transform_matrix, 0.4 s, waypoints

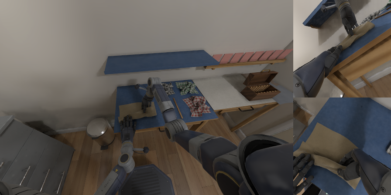R 514 -53 830, -67 22 -71, 74 13 -66, 6, tips 15 35 124, 21 57 125, 4 56 125, -13 65 122, -28 53 109. L 399 57 765, 50 0 -87, -87 -1 -50, 29, tips 56 -104 74, 27 -143 97, 4 -153 102, -18 -144 98, -40 -123 85. Base. Head -9 49. Camera 110 -11 1443, 65 -10 -75, -15 -99 0
right matrix: 0.055 0.738 -0.673 0.514 0.966 0.131 0.222 -0.053 0.252 -0.662 -0.705 0.830; gripper: 0.006; thumb: 0.015 0.035 0.124; index: 0.021 0.057 0.125; middle: 0.004 0.056 0.125; ring: -0.013 0.065 0.122; little: -0.028 0.053 0.109
left matrix: 0.005 -0.867 0.498 0.399 -1.000 -0.005 0.000 0.057 0.003 -0.498 -0.867 0.765; gripper: 0.029; thumb: 0.056 -0.104 0.074; index: 0.027 -0.143 0.097; middle: 0.004 -0.153 0.102; ring: -0.018 -0.144 0.098; little: -0.040 -0.123 0.085
base: 0.000 0.000 0.000
head: -0.149 0.850

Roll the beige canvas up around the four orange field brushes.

right matrix: 0.055 0.737 -0.674 0.514 0.966 0.131 0.223 -0.053 0.253 -0.663 -0.705 0.830; gripper: 0.005; middle: 0.004 0.055 0.124; ring: -0.013 0.066 0.122; little: -0.027 0.053 0.109
left matrix: 0.005 -0.867 0.498 0.399 -1.000 -0.005 0.000 0.057 0.003 -0.498 -0.867 0.762; middle: 0.005 -0.153 0.102; ring: -0.018 -0.145 0.098; little: -0.040 -0.122 0.086
head: -0.151 0.850
